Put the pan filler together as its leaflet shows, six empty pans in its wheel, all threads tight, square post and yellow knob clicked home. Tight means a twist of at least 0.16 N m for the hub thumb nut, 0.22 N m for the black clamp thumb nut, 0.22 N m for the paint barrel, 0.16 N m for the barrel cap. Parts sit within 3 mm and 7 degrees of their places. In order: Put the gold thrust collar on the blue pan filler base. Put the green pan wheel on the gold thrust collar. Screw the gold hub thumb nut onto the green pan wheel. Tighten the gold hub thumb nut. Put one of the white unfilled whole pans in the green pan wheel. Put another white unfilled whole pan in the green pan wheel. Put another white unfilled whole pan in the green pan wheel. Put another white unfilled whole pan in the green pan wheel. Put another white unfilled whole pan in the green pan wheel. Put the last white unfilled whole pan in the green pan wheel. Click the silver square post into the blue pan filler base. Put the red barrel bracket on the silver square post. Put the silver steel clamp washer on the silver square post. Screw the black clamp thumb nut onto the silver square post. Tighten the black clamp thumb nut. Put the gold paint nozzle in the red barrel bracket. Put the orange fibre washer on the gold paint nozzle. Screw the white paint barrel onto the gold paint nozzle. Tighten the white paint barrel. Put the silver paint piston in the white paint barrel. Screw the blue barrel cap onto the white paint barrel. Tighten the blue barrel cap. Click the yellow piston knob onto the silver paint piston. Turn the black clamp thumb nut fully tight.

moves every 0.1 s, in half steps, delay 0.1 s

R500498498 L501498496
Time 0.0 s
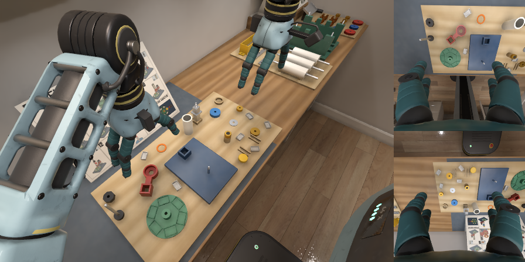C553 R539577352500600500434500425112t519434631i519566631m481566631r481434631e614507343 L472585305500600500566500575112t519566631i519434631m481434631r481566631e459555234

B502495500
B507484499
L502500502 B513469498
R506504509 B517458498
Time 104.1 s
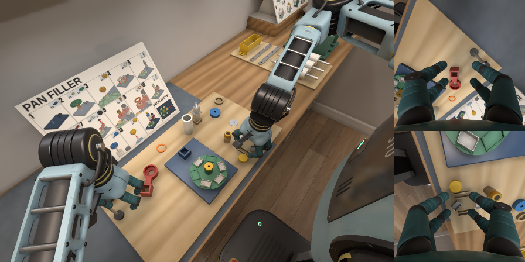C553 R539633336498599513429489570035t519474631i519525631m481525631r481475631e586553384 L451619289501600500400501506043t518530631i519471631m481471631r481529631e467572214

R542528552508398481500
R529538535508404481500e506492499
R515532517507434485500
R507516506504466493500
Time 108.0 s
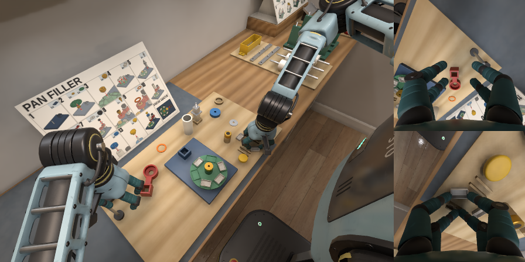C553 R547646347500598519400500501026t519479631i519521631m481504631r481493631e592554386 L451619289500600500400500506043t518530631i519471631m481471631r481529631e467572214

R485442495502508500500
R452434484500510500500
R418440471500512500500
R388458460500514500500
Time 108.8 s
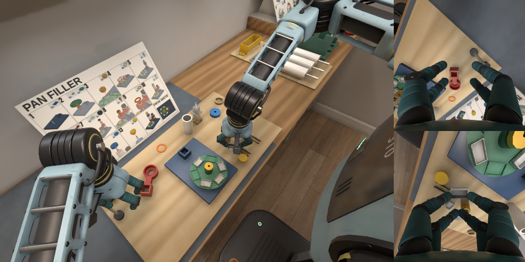C553 R523632339503598519401501514026t519479631i519521631m481504631r481493631e573550378 L451619289500600500400500506043t518530631i519471631m481471631r481529631e467572215

R434530476500512502500
R468528487
hold
hold
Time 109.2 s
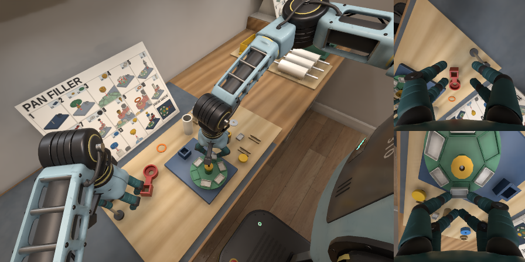C553 R509636334506598519402502521026t519479631i519521631m481504631r481493631e562555369 L451619289500600500400500506043t518530631i519471631m481471631r481529631e467572214

hold
hold
R502500500500500502500
hold
hold
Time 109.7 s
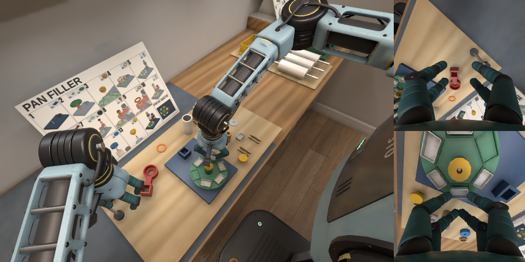C553 R509637334504598519402500521026t519479631i519521631m481504631r481493631e562555369 L451619289500600500400500506043t518530631i519471631m481471631r481529631e467572214

R502498500
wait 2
R502498500508500491500
R500498500513498484500
R498498498519498479500
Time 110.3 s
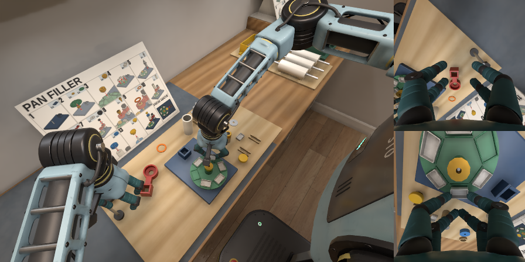C553 R509637334504598519402500521026t519479631i519521631m481504631r481493631e561555368 L451619289500600500400500506043t518530631i519471631m481471631r481529631e467572214

R499500496518500481500
R501502496515500489500
R502504498
R500504500502500498500
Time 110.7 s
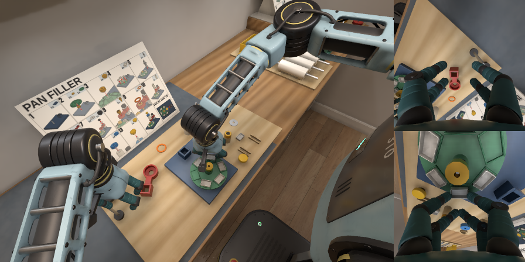C553 R508637333516594529403510521026t519479631i519521631m481504631r481493631e555556362 L451619289500600500400500506043t518530631i519471631m481471631r481529631e467572214

hold
R500504500492500507500
R504506501485500515500
R507510504477500520500
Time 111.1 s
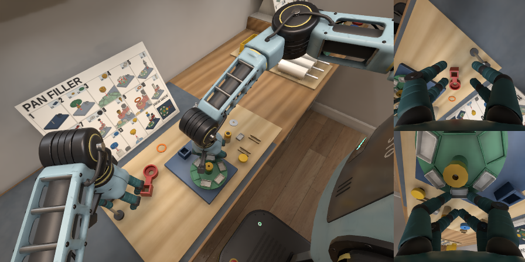C553 R508637333516594529403510521026t519479631i519521631m481504631r481493631e555556361 L451619289500600500400500506043t518530631i519471631m481471631r481529631e467572214

R511510506477500520500t500505498i500493498m500494497r500506497
R509506506483500515500t500502499i500498499m500498499r500502499
Rt500499500i500501500m500501500r500499500
Rt500496500i500503500m500503500r500497500
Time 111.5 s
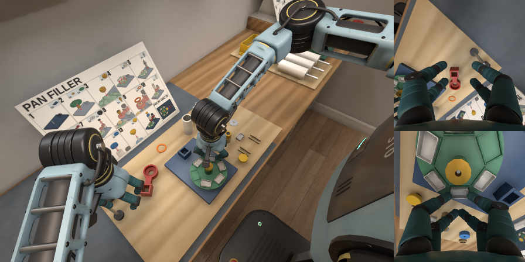C553 R509639334505598518402501521026t519479631i519522631m481505631r481492631e561556369 L451619289500600500400500506043t518530631i519471631m481471631r481529631e467572214

R500498500500500500500t500495500i500505500m500505500r500495500
R502496500t500490500i500510500m500520500r500483500
R502492500t500496500i500505500
Rt500501500i500499500
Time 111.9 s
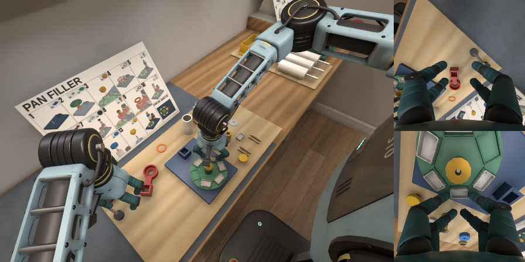C553 R508639334504599516402501521035t519475631i519525631m481509631r481488631e562557369 L451619289501600500400501506043t518530631i519471631m481471631r481529631e467572214

Rt500503500i500497500
hold
Rr500499500
Rm500501500
hold
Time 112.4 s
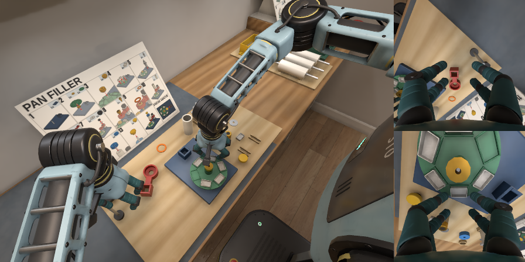C553 R508638334504599516402501521037t519473631i519527631m481526631r481474631e562556369 L451619289500600500400500506043t518530631i519471631m481471631r481529631e467572214

hold
R506476501498516502500t500498500i500502500m500502500r500498500
R513458507497536504500
R531456517494566507500r500498500
R549470529492588507500e551486541
